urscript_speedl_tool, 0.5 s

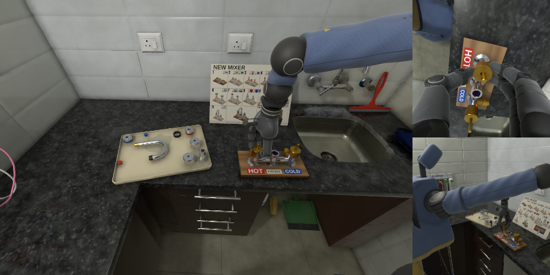R 201 517 465, -1 100 2, -14 -2 99, 30, tips 0 -26 176, 15 26 178, -15 26 178. Base. Head -6 44. Camera 618, 0 70 72, 100 0 0

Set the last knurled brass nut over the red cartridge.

speedl(in_tool([-0.003, 0.002, 0.000, 0.02, 0.02, -0.59]), a=5)
rq_move(188)
set_thumb([0.000, -0.024, 0.004])
set_index([0.000, 0.025, 0.004])
set_middle([0.000, 0.022, 0.004])
set_base([0.000, 0.000, 0.000])
set_head([0.00, 0.00])
